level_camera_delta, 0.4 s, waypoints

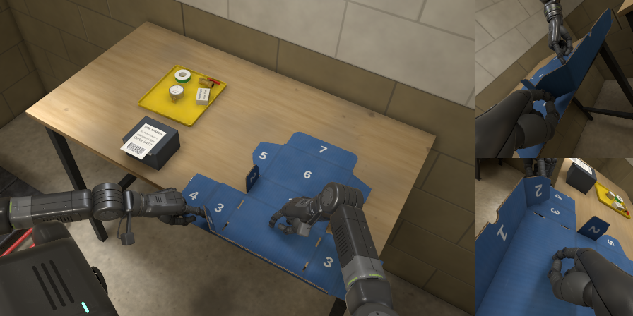R 145 992 574, 3 99 -15, -70 12 70, 0, tips 33 78 95, 29 110 121, 5 40 64, -10 38 59, -22 38 54. L -137 1005 621, 33 94 11, -89 35 -28, 0, tips 32 -78 94, 29 -109 122, 6 -40 64, -10 -37 59, -22 -37 55. Base. Camera 1870, 0 77 64, 100 0 0

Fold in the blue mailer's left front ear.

R500512496496499496500t500500500i501494502m500500500r500500500l500500500 L556487521498541515500t500500500i500499500m500499500r500500500l499500501 B500500500
